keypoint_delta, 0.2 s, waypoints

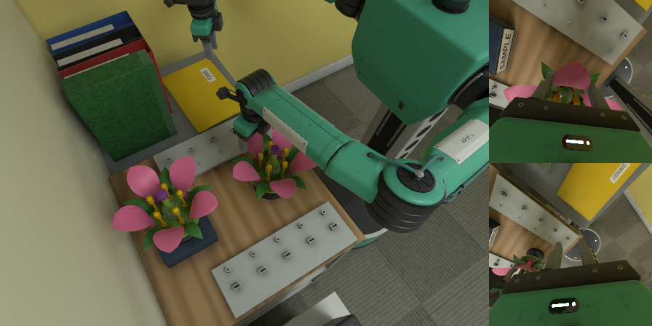R -101 630 738, 9 100 0, 16 -2 99, 34. L 16 736 496, -2 100 3, 64 0 77, 68. Base. Camera 1716, -1 87 50, 100 1 0

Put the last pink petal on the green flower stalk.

R501500501498499499498499499 L499508500496500492508500508 B501500500
